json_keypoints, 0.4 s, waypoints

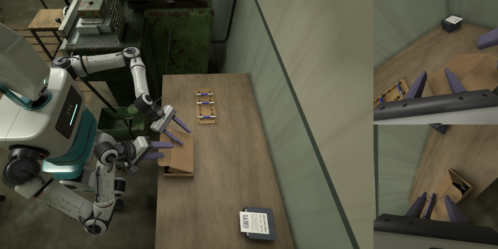R 515 -120 213, 66 31 -68, -61 -31 -73, 60. L 598 -22 142, 67 -30 -68, -52 -84 -14, 59. Base. Camera 599 -436 965, 1 51 -86, 100 -2 0
{"right": {"points": [435.5, -157.2, 295.0, 539.5, -108.2, 242.3, 491.0, -132.7, 184.1]}, "left": {"points": [517.7, 13.8, 223.7, 576.8, -55.6, 136.2, 618.5, 11.1, 147.5]}, "base": [0.0, 0.0, 0.000]}

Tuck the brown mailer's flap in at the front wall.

{"right": {"points": [436.6, -154.7, 292.9, 540.5, -105.4, 240.4, 491.6, -128.6, 182.1]}, "left": {"points": [518.7, 14.0, 223.6, 577.0, -55.9, 135.9, 619.9, 10.3, 147.9]}, "base": [-0.1, -0.1, 0.000]}
